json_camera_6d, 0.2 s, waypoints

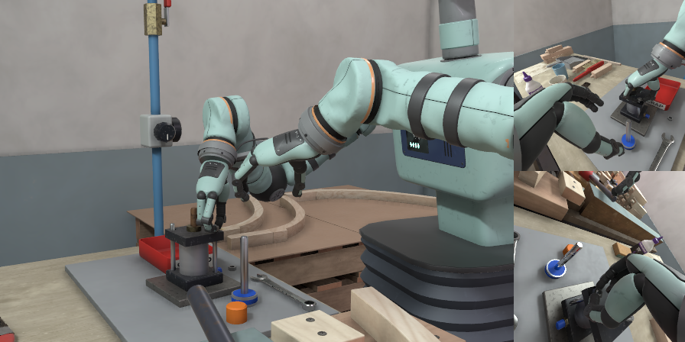R -69 99 919, 1 99 16, -30 15 -94, 4, tips 15 26 90, 15 48 91, 5 37 61. L 20 27 791, -6 72 69, 99 -2 11, 60, tips 12 -3 105, 20 -75 105, 6 -76 105. Base. Camera 346, 0 -99 -15
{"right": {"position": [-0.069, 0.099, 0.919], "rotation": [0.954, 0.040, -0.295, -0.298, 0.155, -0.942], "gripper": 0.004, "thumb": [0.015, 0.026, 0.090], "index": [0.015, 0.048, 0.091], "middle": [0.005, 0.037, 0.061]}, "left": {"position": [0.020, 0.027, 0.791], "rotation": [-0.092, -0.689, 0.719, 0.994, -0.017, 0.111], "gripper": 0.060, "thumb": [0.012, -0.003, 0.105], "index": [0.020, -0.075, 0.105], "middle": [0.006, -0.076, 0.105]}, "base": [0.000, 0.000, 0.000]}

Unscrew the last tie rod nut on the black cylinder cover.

{"right": {"position": [-0.069, 0.098, 0.917], "rotation": [0.992, -0.025, 0.122, 0.125, 0.152, -0.981], "gripper": 0.000, "thumb": [0.016, 0.034, 0.086], "index": [0.017, 0.040, 0.087], "middle": [0.005, 0.037, 0.058]}, "left": {"position": [0.020, 0.027, 0.792], "rotation": [-0.092, -0.689, 0.719, 0.994, -0.017, 0.111], "gripper": 0.060, "thumb": [0.012, -0.002, 0.105], "index": [0.020, -0.075, 0.105], "middle": [0.006, -0.076, 0.105]}, "base": [0.000, 0.000, 0.000]}
